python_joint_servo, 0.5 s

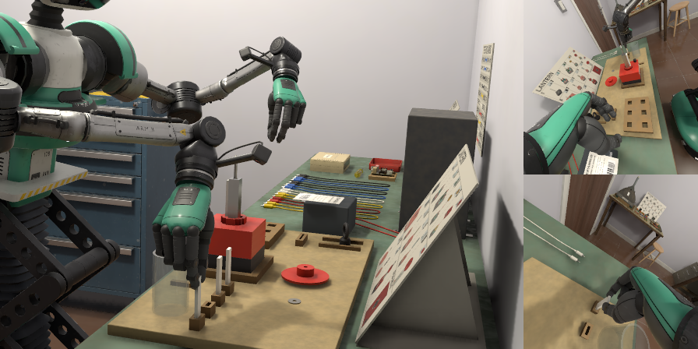R joints 84 57 -87 107 52 -108 140, 496 -323 98, 11 0 -99, -1 -100 0, 2, tips 15 35 124, 16 60 125, 6 44 73, -10 40 64, -21 40 58. L joints 48 59 -16 99 100 -94 -31, 466 283 236, -15 -8 -99, -46 89 -1, 32, tips 15 -23 124, 23 -70 126, 6 -71 126, -10 -40 66, -22 -40 60. Torso joints 224. Base. Camera 800 -1215 438, -23 95 -19, 97 24 4
right.servo_j([1.466, 0.994, -1.527, 1.863, 0.902, -1.891, 2.447])
right.gripper.move(0.002)
right.move_thumb(0.015, 0.035, 0.124)
right.move_index(0.016, 0.060, 0.125)
right.move_middle(0.006, 0.044, 0.073)
right.move_ring(-0.010, 0.040, 0.064)
right.move_little(-0.021, 0.040, 0.058)
left.servo_j([0.836, 1.033, -0.286, 1.735, 1.745, -1.647, -0.548])
left.gripper.move(0.032)
left.move_thumb(0.015, -0.023, 0.124)
left.move_index(0.023, -0.070, 0.126)
left.move_middle(0.006, -0.071, 0.126)
left.move_ring(-0.010, -0.040, 0.066)
left.move_little(-0.022, -0.040, 0.060)
torso.move(0.224)
base.move(0.000, 0.000, 0.000)

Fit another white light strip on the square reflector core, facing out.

right.servo_j([1.544, 1.018, -1.503, 1.914, 0.944, -1.944, 2.386])
right.gripper.move(0.000)
right.move_thumb(0.016, 0.046, 0.121)
right.move_index(0.018, 0.049, 0.122)
right.move_middle(0.006, 0.044, 0.067)
right.move_ring(-0.010, 0.040, 0.060)
right.move_little(-0.021, 0.040, 0.055)
left.servo_j([0.838, 1.034, -0.285, 1.735, 1.745, -1.648, -0.547])
left.move_ring(-0.010, -0.041, 0.065)
